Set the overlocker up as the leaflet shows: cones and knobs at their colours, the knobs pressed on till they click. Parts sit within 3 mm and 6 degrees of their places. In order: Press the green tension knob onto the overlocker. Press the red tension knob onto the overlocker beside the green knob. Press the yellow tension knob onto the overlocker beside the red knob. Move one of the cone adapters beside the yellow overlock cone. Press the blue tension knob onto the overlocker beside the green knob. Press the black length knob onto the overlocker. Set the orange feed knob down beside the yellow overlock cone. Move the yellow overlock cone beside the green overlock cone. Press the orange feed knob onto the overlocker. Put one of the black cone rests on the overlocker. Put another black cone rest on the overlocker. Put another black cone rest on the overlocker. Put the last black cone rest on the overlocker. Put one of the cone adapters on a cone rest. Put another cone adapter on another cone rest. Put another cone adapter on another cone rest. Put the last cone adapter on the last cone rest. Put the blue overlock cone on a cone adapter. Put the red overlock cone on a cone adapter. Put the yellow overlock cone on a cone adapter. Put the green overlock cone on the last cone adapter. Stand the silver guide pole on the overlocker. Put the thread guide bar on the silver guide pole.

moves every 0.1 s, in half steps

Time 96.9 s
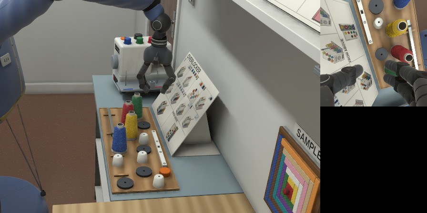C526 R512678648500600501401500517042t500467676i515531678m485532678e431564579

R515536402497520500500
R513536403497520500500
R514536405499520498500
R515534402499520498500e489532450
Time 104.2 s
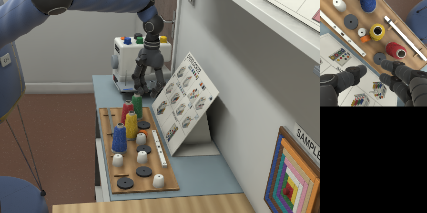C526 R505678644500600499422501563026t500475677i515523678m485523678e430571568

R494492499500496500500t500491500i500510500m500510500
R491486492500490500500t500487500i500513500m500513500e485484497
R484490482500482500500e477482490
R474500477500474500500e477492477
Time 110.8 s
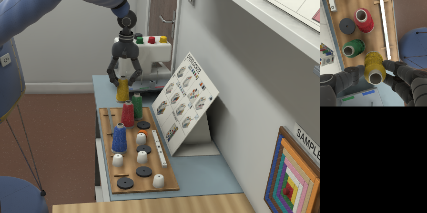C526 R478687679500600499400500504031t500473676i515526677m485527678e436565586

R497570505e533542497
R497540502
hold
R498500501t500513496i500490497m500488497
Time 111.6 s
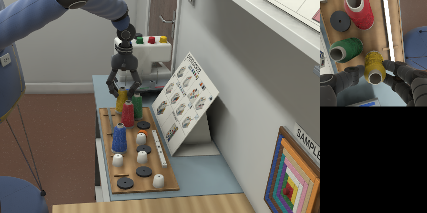C526 R478698680500600500400500504031t500473676i515527677m485527678e440571586

hold
R498498501m500490497
Rt500511496
Rt500511497
Ri500492498
hold
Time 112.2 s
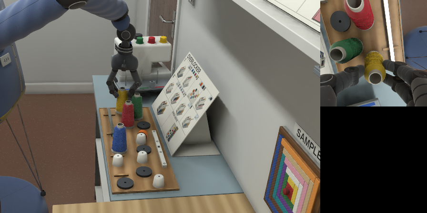C526 R478698680500600500400500504032t500473676i515526678m485527678e440571586

R498500501
R498504501t500511497m500491498
R498508501t500510497
R498506501i500493498
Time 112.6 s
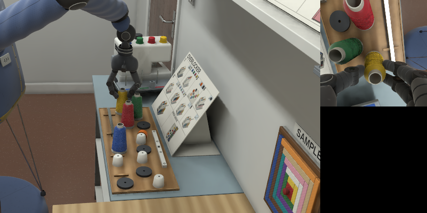C526 R478699680500600500400500504032t500473676i515526678m485527678e441572586

R498496501m500492498
hold
Rt500509497
hold
hold
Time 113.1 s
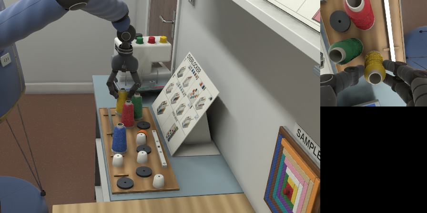C526 R479699680500600500400500504032t500473676i515526678m485527678e441572586

hold
R497498502t500508498i500495499m500493498
Rt500503499i500498499m500497499
Rt500499500i500501500m500501500
Rt500498500i500502500m500502500
Rt500497500i500503500m500503500
Rt500496500i500504500m500504500
Rt500494500i500505500m500505500
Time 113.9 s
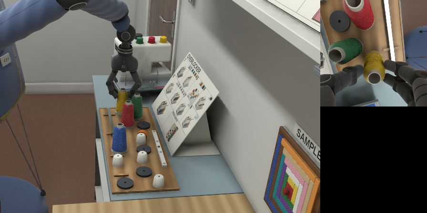C526 R478699680500600500400500504039t500469677i515530678m485530678e441572586

Rt500496500
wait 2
Ri500501500
hold
R498494501
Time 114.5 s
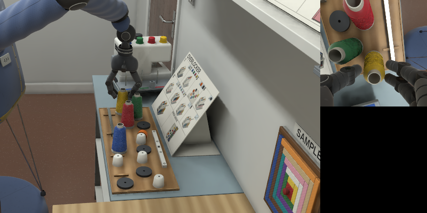C526 R478699680500600500400500504047t500465677i515534678m485534678e441572586

R498482501
R498468501497500500500
R502446493494502499500
R508430484493506501500
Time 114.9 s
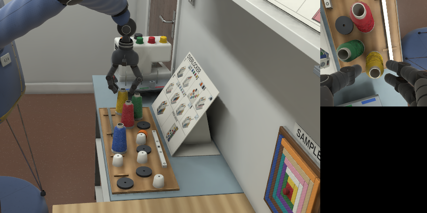C526 R479691678500600498400500505047t500465677i515534678m485534678e438568586

R518426465490506500500e467458503
R530434444487508500500e465458504
R537450428486508501500e473468501
R543466418486508501500e483480501
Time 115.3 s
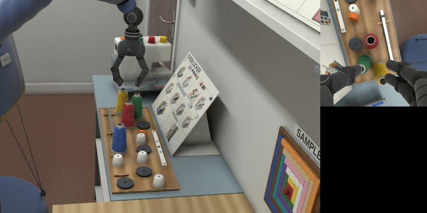C526 R486678665499599490401500511047t500465677i515534678m485534678e431560586

R544482414484508502500e492490503
R544496414484508502500e491484517
R544512414483508501500e492476532
R543522418483508501500e505490529
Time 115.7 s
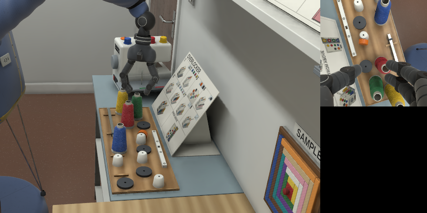C526 R495679646496598480401500517047t500465677i515534678m485534678e428556588

R539544426484508502500e526516520
R533566436486508501500e540534515
R524582453486508501500e548544519
R512588473487506500500e551550523
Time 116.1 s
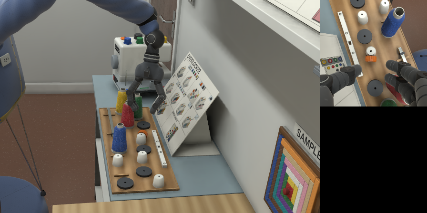C526 R502693633492595471403499523047t500465677i515534678m485534678e435561591

R506576488489504499500
R500556497492502499500
R498530501
hold
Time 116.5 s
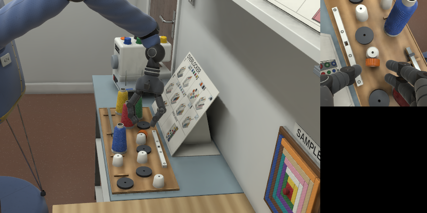C526 R503704632491594467403500524047t500465677i515534678m485534678e441568595

hold
hold
R498498501500502500500
R497504500500500500500
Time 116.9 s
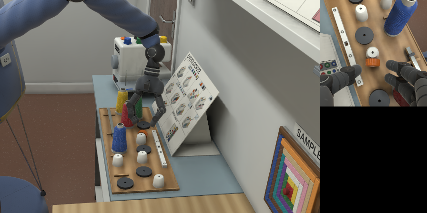C526 R503704632492594467403500525047t500465677i515534678m485534678e442568595

R495518494500494500500
R494530489500494500500
R493536488500496500500
R494534489
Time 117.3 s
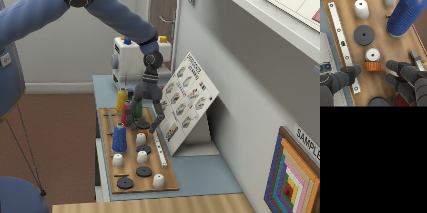C526 R502711629492594467402500521047t500465677i515534678m485534678e443571593

R495526491e511516494
R496518495
hold
R497500500
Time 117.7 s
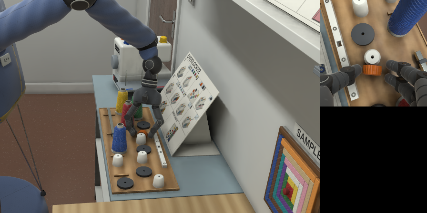C526 R501715628493594466402500521047t500465677i515534678m485534678e444573592

hold
hold
Rt500508500i500493500m500492500
R500498503t500503499i500499500m500498499
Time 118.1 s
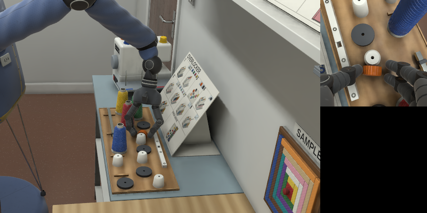C526 R501715627493594467402500521040t500468677i515531678m485531678e444573591

Rt500512497i500492498m500491498
Rt500505500i500496500m500495500
Rt500503501m500497501
Rt500500501i500500501
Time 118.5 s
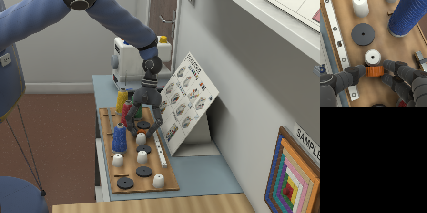C526 R502715628493594467402500521032t500473677i515527678m485527678e444573592

Rt500513495i500491497m500491497
Rt500524489i500483494m500482493
Rt500527488i500479493m500479492
Rt500525489i500475491m500482493
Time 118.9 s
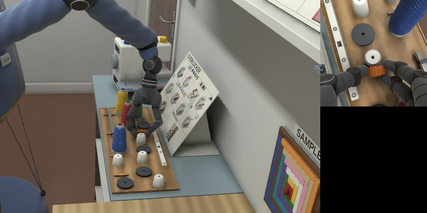C526 R502715628493594467402500521024t500479674i515527677m485522677e444573592

Rm500481493
Rt500523490
hold
hold
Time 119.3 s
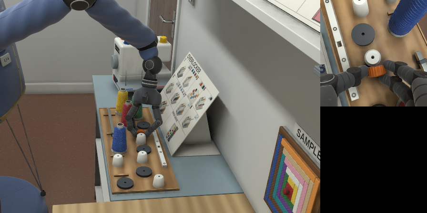C526 R502715628493594467402500521023t500479674i515527677m485522677e444573592

R498492501t500521491i500476491m500483493
R498482501503498498500
R497476502509496498500t500520492i500477492m500483494
R494478502518492496500
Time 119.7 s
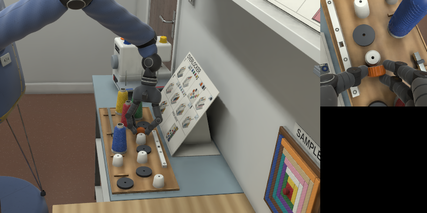C526 R501712628494595471402500519023t500479674i515527677m485522677e442572588

R492484503528488496500m500484494e470528397
R492490503532484495500e467554371
R492496503533484497500t500519492i500478492m500485494e469570369
R491496507533484497500t500519493i500479493m500486495e466570382
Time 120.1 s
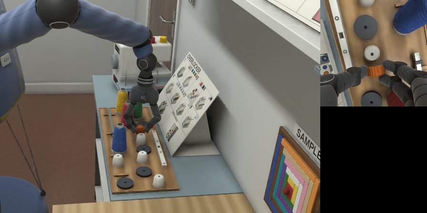C526 R500711629499600493400500508023t500479674i515527677m485522677e435580565

R491498507534484498500t500518493e463568392
R491498507533484500500e464576399
R491500505534484501500t500517494i500480494m500487495e465580408
R492502503534484501500i500481494m500488495
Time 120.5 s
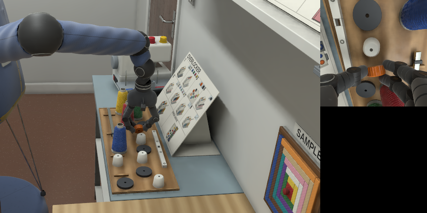C526 R499711631499599517400500496024t500478675i515527678m485521677e427594544

R494502505534486501500t500516494
R493502508534484504500i500482494m500489496
R492502506535484506500t500515494i500483494m500490496
R492504506535484506500t500514495
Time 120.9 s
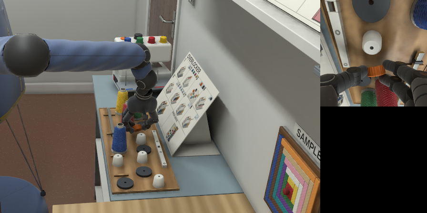C526 R497712632493592540401500484024t500478675i515527678m485522677e420605532

R494504505535484506500
R493506508533484507500t500513495m500491496
R493506508531486507500i500484495
R493504508526488507500
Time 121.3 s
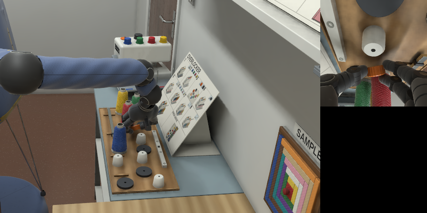C526 R496713634484580558404500473024t500478675i515527678m485522677e417616526

R495502507519492505500
R497500505510496503500
hold
hold
hold
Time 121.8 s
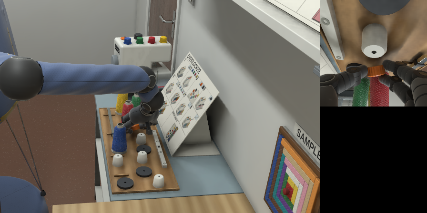C526 R495713635480576562405500470024t500478675i515527678m485522677e417619524

R498502501
R498506501e502498503
R498508501
R498506501
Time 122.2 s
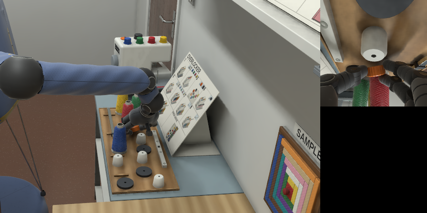C526 R496715635480576562405500470024t500478675i515527678m485522677e417619525

R498506501
R498498501t500514495i500483495
hold
hold
hold
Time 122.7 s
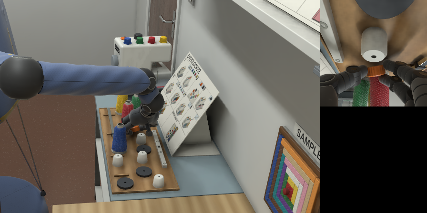C526 R496715635480576562405500470024t500478675i515526678m485522677e418619525

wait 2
R498496504t500509497i500490497m500494498
Rt500501500i500498500m500499500
Rt500499500i500501500m500501500
R498496501t500498500i500502500m500503500
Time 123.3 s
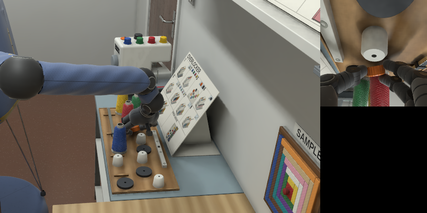C526 R496715635480576562405500470026t500476676i515528678m485522677e418619525

Rt500497500i500504500m500504500
Rt500493500i500506500m500508500
Rt500486501i500511500m500513501
R500494500i500507500m500512501
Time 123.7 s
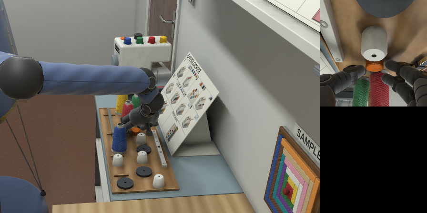C526 R496715635481576562405500470037t500471676i515532678m485528677e417619525

R501482492
R504468482t500496500i500501500m500504500
R505456478497500500500
R507446479493500498500
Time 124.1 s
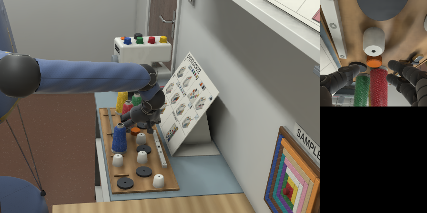C526 R497709631481576562405500470055t500460677i515538678m485538678e416616524

R504440486483498495500
R501438494477498493500
R498438501474500493500e504426535
R497440505474500493500e505424539
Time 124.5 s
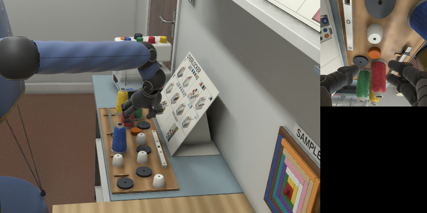C526 R498698629484583553405501470056t500460676i515538678m485538678e415604528

R497446505477498493500e507440535
R498458504483498495500e507458528
R500478503490500497500e505478516
R498492501e506494508
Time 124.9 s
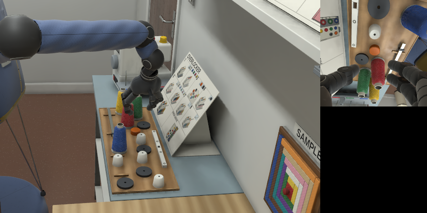C526 R498689629488591540405501470056t500460676i515538678m485538678e415594533

hold
hold
hold
hold
R497496502
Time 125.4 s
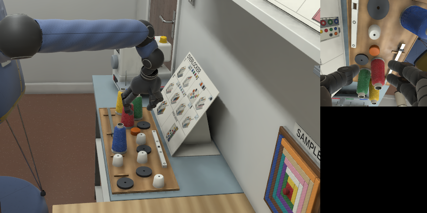C526 R497689629488591540405500470056t500460676i515538678m485538678e415594534

R497496505
hold
hold
hold
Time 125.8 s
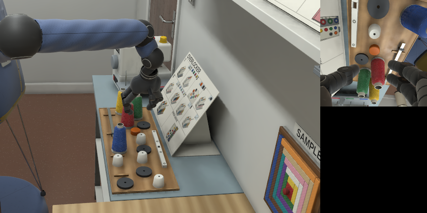C526 R497689629488591540405500470056t500460676i515538678m485538678e415594534

R497498505496498498500t500505500i500495500m500495500
R495500509490498497500
R492516516483496495500t500505500i500495500m500495500
R493534521478496492500m500498500
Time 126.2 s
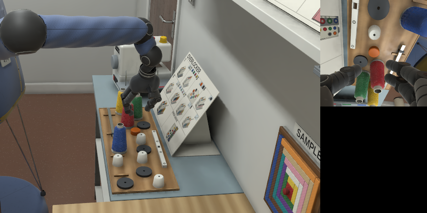C526 R497692631489594532405500468046t500465677i515533678m485533678e417591537

R493546523473496491500t500511497i500491498m500492498
R490548523470494491500t500504499i500497499m500497499
R490548523470494488500t500510497i500492498m500492498
R490546520472494487500t500496501i500503501m500502501e539480559
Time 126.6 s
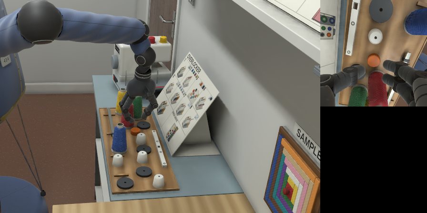C526 R495703635496599511407500464031t500473674i515527676m485527676e426587548

R491542517477496490500t500495502e535484554
R494532515482498494500
R496516508m500502501
R497504502496500498500
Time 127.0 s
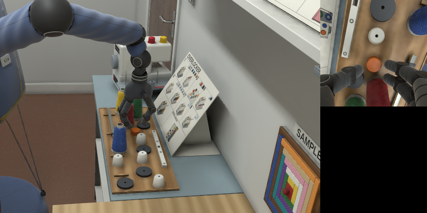C526 R495709637500600500407500463041t500467677i515531678m485531678e432584557

hold
hold
R500514503
R500532503
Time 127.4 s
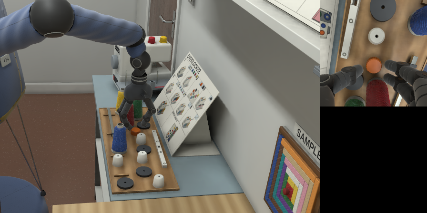C526 R495711637500600500407500463042t500467677i515531678m485531678e432585557

R498536501
R498526501
hold
R497500502
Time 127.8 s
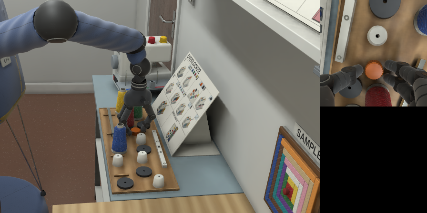C526 R495716637500600500407500463042t500467677i515531678m485531678e434588557

hold
R498498501
hold
hold
hold
R498498501
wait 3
Rt500505500i500496500m500495500
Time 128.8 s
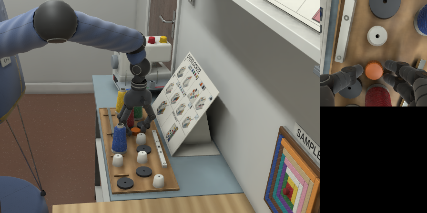C526 R495717636500600500407500463042t500467677i515531678m485531678e434589557

hold
Rt500505500i500496500m500495500
Rt500504500i500496500m500496500
Rt500505499m500496499
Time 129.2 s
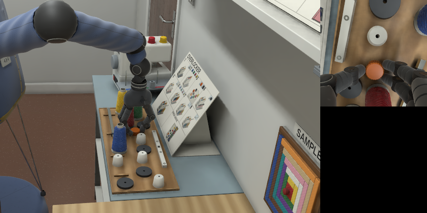C526 R495717636500600500407500463032t500472677i515527678m485527678e434589557

Rt500513496i500491498m500490497
Rt500516494i500489497m500487496
Rt500513495i500490497m500489496
Rt500512496m500488497
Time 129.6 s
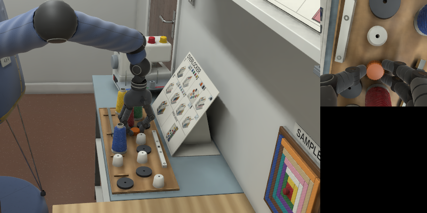C526 R495717636500600500407500463028t500475676i515525678m485525678e434589557

Rt500511497i500491497m500489497
Rt500510497m500490497
Ri500492498
R498488501500498500500t500509497i500493498m500491498
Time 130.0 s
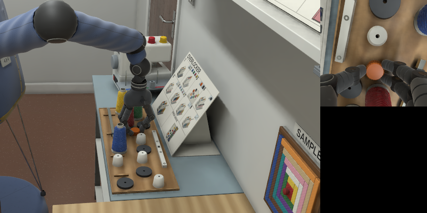C526 R495717636500600500407500463028t500475676i515525678m485525678e434589557

R498470501i500494498m500492498
R498444504500498500500e483472501
R497420510500496500500t500508498e477458506
R496402518500492500500e477452513
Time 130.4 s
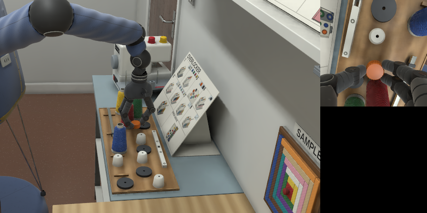C526 R495706637500600500408500461028t500474676i515525678m485525678e431582557

R495394529500490500500t500509497e478450520
R495394542500490500500t500510497e484448531
R492400555498490501500t500511496i500493498m500491497e489450541
R489408564498490501500i500492498e496452549
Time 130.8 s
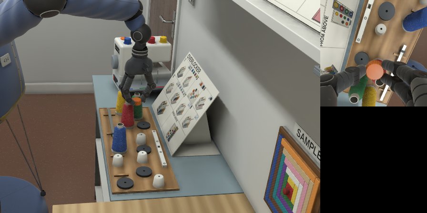C526 R494684645500600500411500454028t500474676i515525677m485525678e426571563

R487416577500490500500e499456554
R486426585500490500500m500490497e504460560
R486436592500490500500t500511496e509464567
R484444599501490502500e514470570
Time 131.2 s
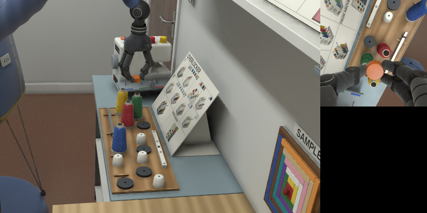C526 R491668663501600500415500447028t500475676i515525678m485525678e426561577

R484450602501488502500e516474572
R482456603500488500500e515476574
R483458605500490500500e513478579
R482460606500490500500e511480578
